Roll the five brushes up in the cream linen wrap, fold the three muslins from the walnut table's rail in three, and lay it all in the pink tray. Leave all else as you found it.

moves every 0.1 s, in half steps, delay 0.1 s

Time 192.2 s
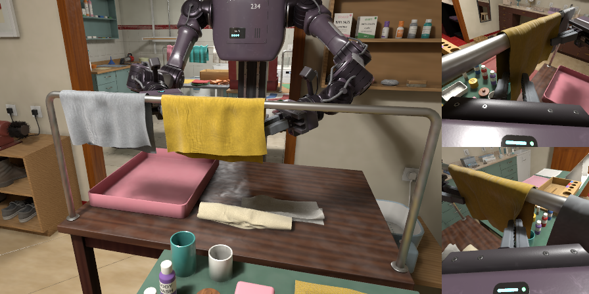C521 R472553422544534417412500453002e450543554 L517555411410529469467500595022e606521504

L500498500
L498496499498500499486
L498496499
L501498498500500500495
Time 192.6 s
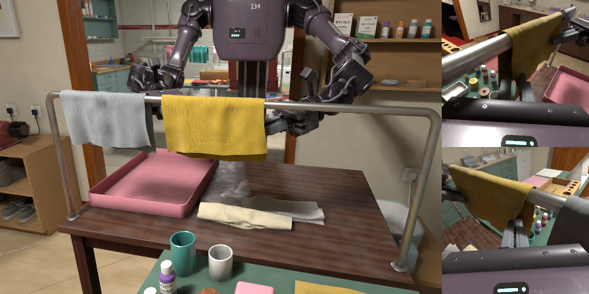C521 R472553422544534417412500453002e450543554 L517555410410530469467500595010e605520503

L501498498500500500495
L500498500500500500495
L499498502
hold
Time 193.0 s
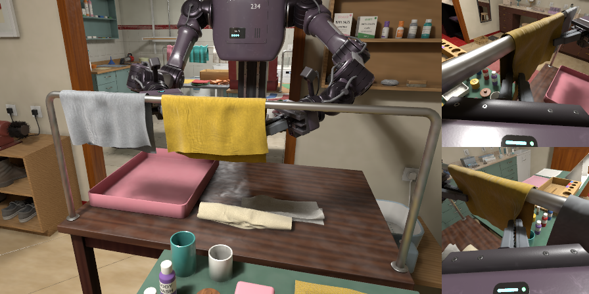C521 R472553422544534417412500453002e450543554 L517555409410530469467501595009e604520503

hold
hold
hold
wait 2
R500498506
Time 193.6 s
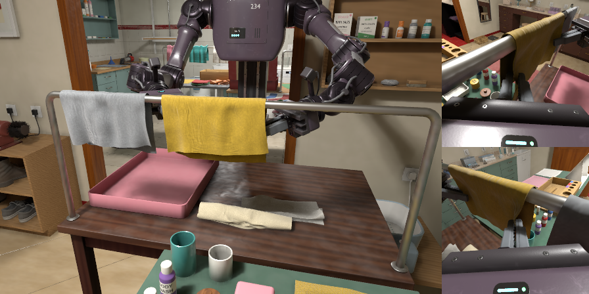C521 R472553422544534417412500453002e450543554 L517555408410530469467500595009e604519502

R503492516500498500500 L503492516500496500500
R506482530500496500500e503506508 L506482530500492500500
R509470544499494502500 L511472545501488498500
R512462552499494502500 L514464554501486498500e555518542
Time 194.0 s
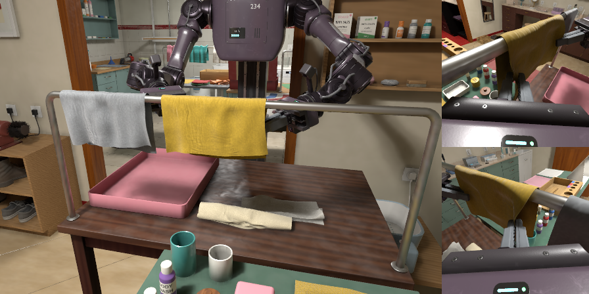C521 R472551426546534418413500451002e450545556 L518553412411530465463500593009e608522506

R511456556498496499500 L514456559501486498500
R511450556 L512448558501488498500
R511444551 L510442553501488498500
R512442547 L509438548501490498500
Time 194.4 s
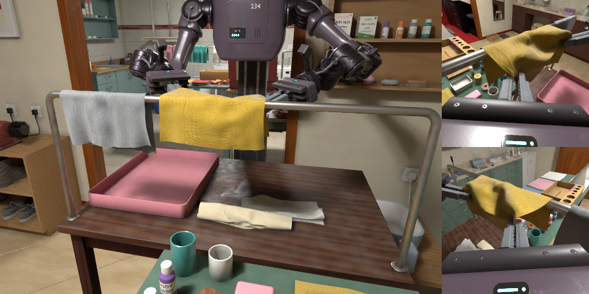C521 R475540438547533418414499450002e449548563 L521543424416532456453500588009e622525516

R514442548 L511438549501492498500
R514442548500500500500 L513440550501494498500
R517444551 L516442553501496498500
R520446555 L517442556501498498500
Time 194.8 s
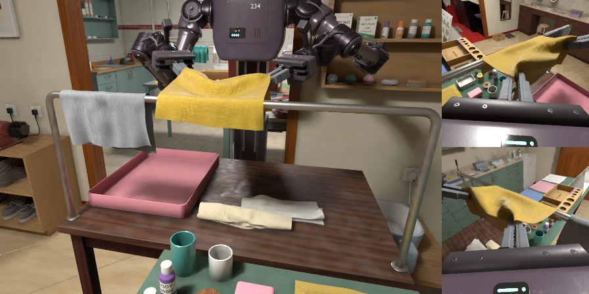C521 R478528448547534418413499450002e448548566 L524529435420534451448500585009e630522522

R520446555500500500500 L517444556
R518448554 L519446556
R523458553503498499500e472488500 L522454555
R527474553505498498500e453482510 L527464553502502501500
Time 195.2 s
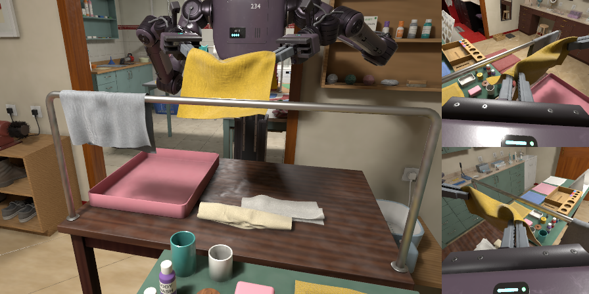C521 R483516460547534418413499450002e446548567 L529518447421535450447500585009e639516527

R533496553506496496500e455486522 L533486553508502501500e545446539
R538514553508494495500e466492528 L540508552511504500500
R537522544508494495500e473492526 L539518543508504501500
R530522535508496495500e486498520 L532520534508504501500e532408535
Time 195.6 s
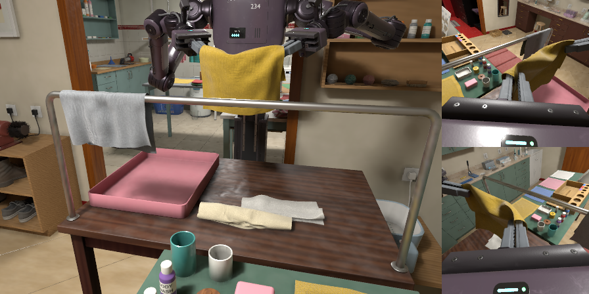C521 R491517471550537422415505448002e437545571 L537516458420537454449495586009e649503536

R527522531508496495500 L524522533509506499500e522368521
R528528532510496495500 L532528535511506500500e503344516
R536538539511494493500 L541536543513506501500
R540546541514494490500 L551538541515504501500
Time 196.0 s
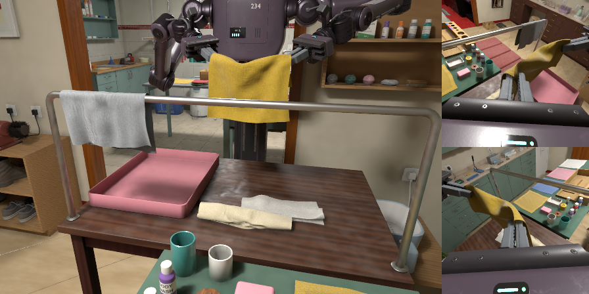C521 R498523478554541426417512446002e436546576 L544523465418541460452488587009e654474542

R543552533515496489500 L550548536516504502500
R543560523517498489500 L546558526519502501500
R541564516517498489500 L542564518521502501500
R537564514517498489500 L542568514521502501500
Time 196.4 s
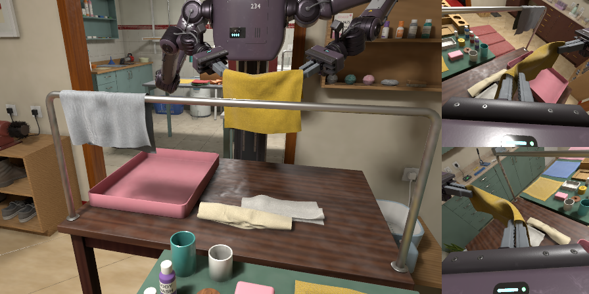C521 R507535484559545433420525446002e441550584 L554534472417545468454476585009e652461546

R537564514515498489500 L541568516521502501500
R537564516515498489500 L539566517521502501500
R538564519515498489500 L538564519519502501500
R535564515515498489500 L537566516519502501500
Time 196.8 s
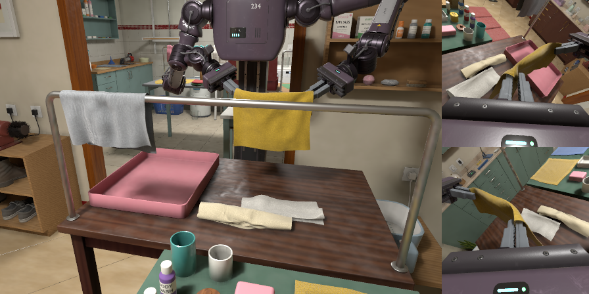C521 R516550487564547440423538449002e447553590 L564549474415548477456461581009e653465544

R531568509514498490500 L533568510518502503500
R525570507514500492500 L528572506515500501500
R520572503512500492500 L522574504513500499500
R514566503511500493500e522506508 L516566504513500499500
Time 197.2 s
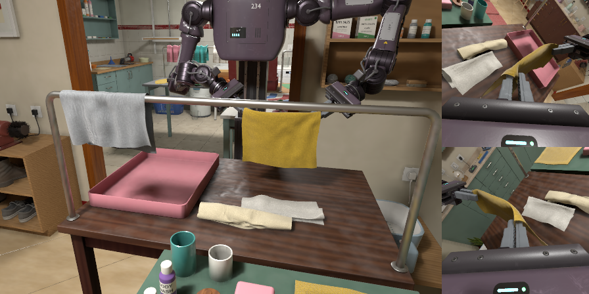C521 R523566488568549445427549453002e452555594 L571566476414549484457451576009e654476542

R511556504508500495500 L513556505511500500500
R507542503506500496500 L511544504506500500500
R505530504505500498500 L507530503504500500500
R503516503 L504516501
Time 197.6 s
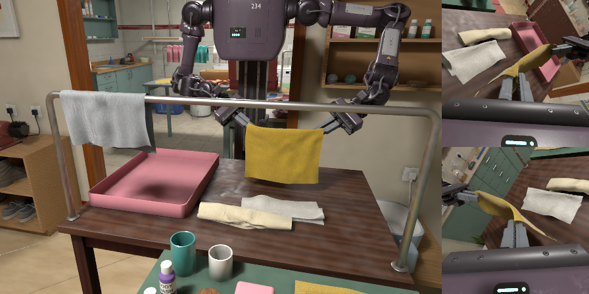C521 R526578488570550449429555456002e456555596 L574578476414550488458445572009e654490543

R499506502
hold
hold
L499498504
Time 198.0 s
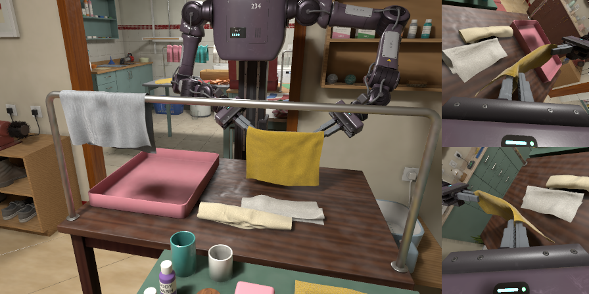C521 R526579488570550449429555456002e456556596 L574579476414550488457445572009e654492543

hold
hold
hold
R497498503
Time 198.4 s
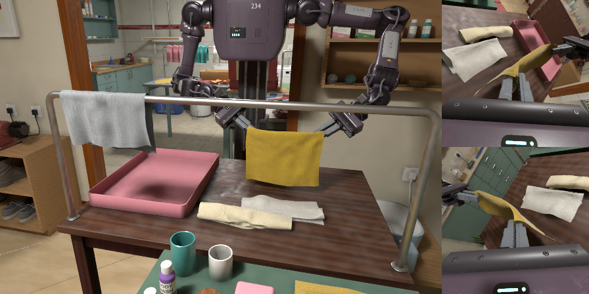C521 R526579488570550449429555456002e456556596 L574579476414550488457445572009e654492543

hold
hold
hold
hold
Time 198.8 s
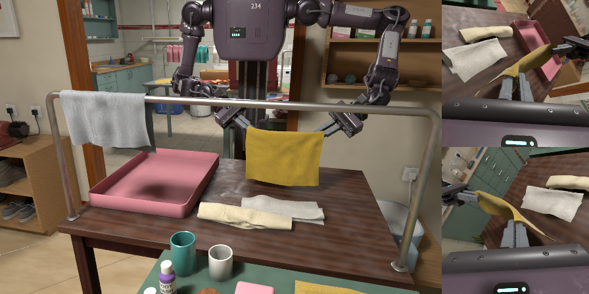C521 R526579488570550449429555456002e456556596 L574579476414550488457445572009e654492543

hold
hold
hold
hold
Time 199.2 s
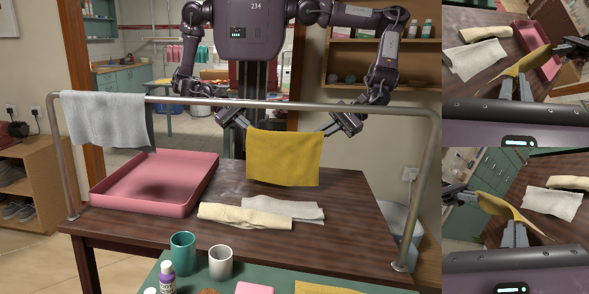C521 R526579488570550449429555456002e456556596 L574579476414550488457445572009e654492543

hold
hold
hold
hold
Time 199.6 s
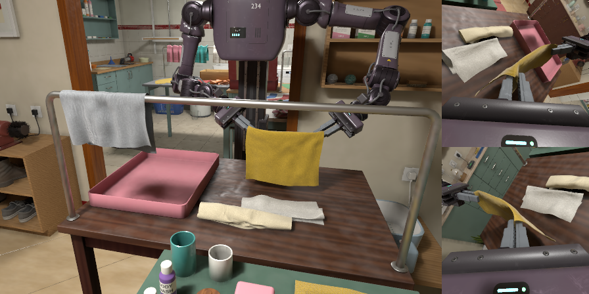C521 R526579488570550449429555456002e456556596 L574579476414550488457445572009e654492543

hold
R499506504 L499506504
R500514506502502501500 L498514506501500498500
R500522511504502500500 L499522508503498499500
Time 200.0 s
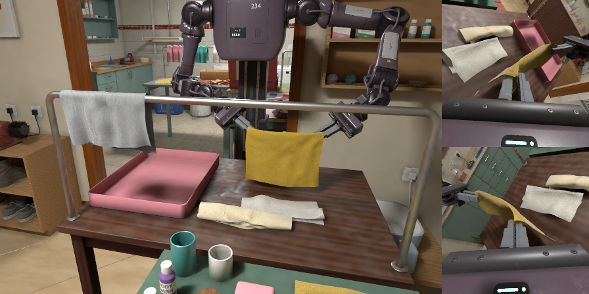C521 R526580488570550449429555457002e456556596 L574580476414550488457445572009e654493543

R503526516504502500500 L502528511503498497500
R503526520504502500500 L504530517
R503526525504502501500 L505530521503498497500
R503528525504502501500 L503530525505498498500
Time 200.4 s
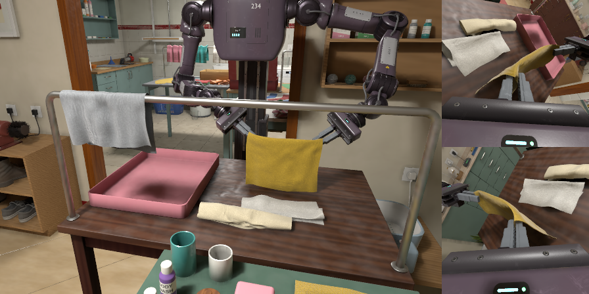C521 R527586492569552450428557460002e457556599 L575587479415552488456444570009e653497543

R503526527506502500500 L505530527503498497500
R505526527506502500500 L506528528503500497500
R505526527504502500500 L506526528504500495500
R506528530504502500500 L506528530506498496500
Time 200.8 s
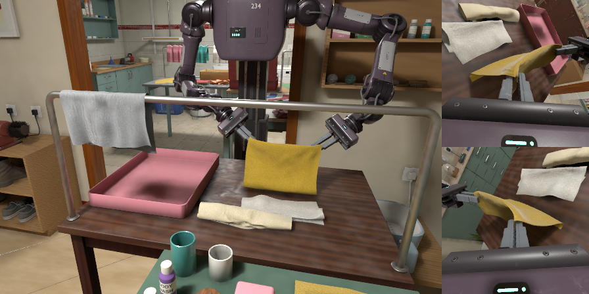C521 R528593497568555451427558463002e458555603 L576594484417554489454443568009e653499544

R505526527506502502500 L505528532505498498500
R505526527506502502500 L506526530503498497500
R505526527506502500500 L506526528504496495500
R506526530506502500500 L506528530506496496500
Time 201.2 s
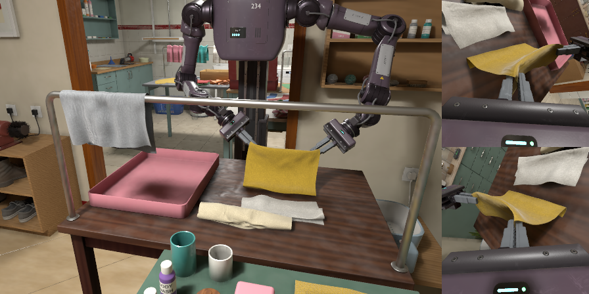C521 R530599503567557452426558467002e459554608 L578600490418557490451441565009e653500545

R505526527506504500500 L505528532506498496500
R505526527506504500500 L506528530504498495500
R505524527504504500500 L506526528504496495500
R503522525504502501500 L505522526503496497500
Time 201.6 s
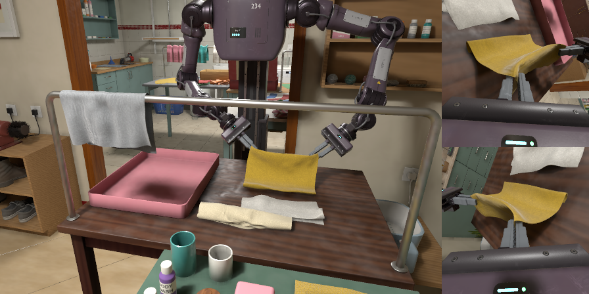C521 R531605509566560454425560471002e460554612 L579607497421560490448440561009e653501546

R503518520504502501500 L505518521503498497500
R503514516504502501500 L503514516
R500508511 L500508511501498498500
L500502506
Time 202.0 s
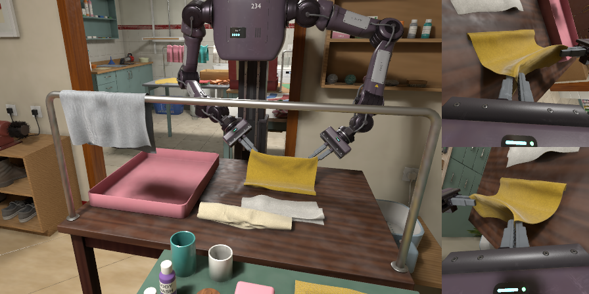C521 R532609513564562454424560474002e460553615 L581611501422562490445440559009e653503547

R499500504 L499498504500500500500
hold
hold
hold
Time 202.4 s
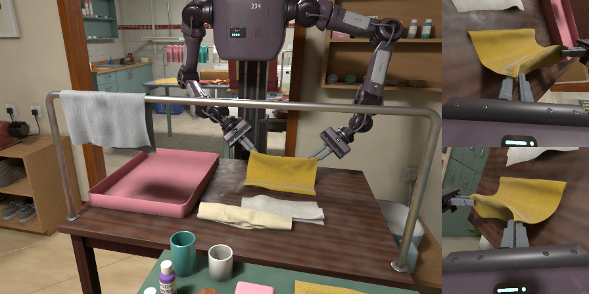C521 R532609513564562454424560474002e461553615 L580611501422562490445440558009e653503547

hold
hold
L497498501
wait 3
R497488492498498499500 L497488492499504502500
R494476483496494499500 L494476483497506503500
R489464472493490497500 L494464472494510504500
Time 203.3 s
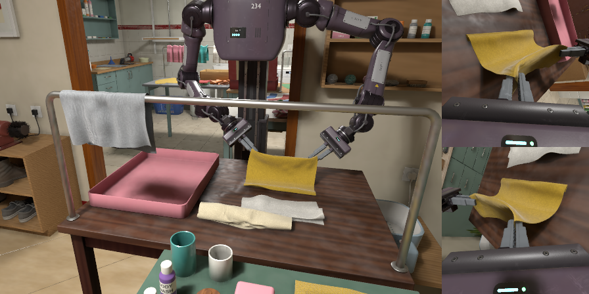C521 R532607512565561454425559472002e460553615 L580610499421561491447440560009e653503547

R487456465491488496500 L490454464491514507500
R486450458489486496500 L488448457491514507500
R485448456488484498500 L489448455491514507500
R485450454488484498500 L488450453490516509500
